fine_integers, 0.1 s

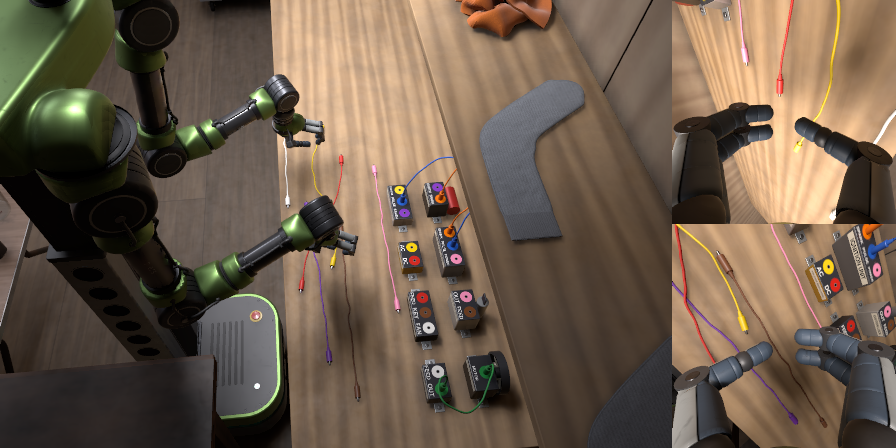R 454 -42 135, 48 13 -87, 82 -41 40, 22, tips 0 -20 130, 12 19 130, -12 19 130. L 415 360 98, 62 6 -79, -79 10 -61, 21, tips 0 19 130, 12 -19 131, -12 -18 131. Base. Camera 373 -755 1284, 5 57 -82, 100 -10 0
45415,-4195,13543,23991,15969,7328,2163,0,-2006,12956,1151,1867,13048,-1152,1867,13043,41526,35992,9753,-17347,18840,-5389,2075,0,1945,12985,1152,-1873,13070,-1151,-1807,13080,0,0,0

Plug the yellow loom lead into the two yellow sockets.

44023,-2020,8558,23416,17165,4486,2168,0,-2012,12950,1151,1877,13041,-1152,1854,13046,39736,44123,6547,-18933,19718,-3575,2082,0,1916,12973,1151,-1882,13062,-1152,-1817,13098,-4,-14,-2
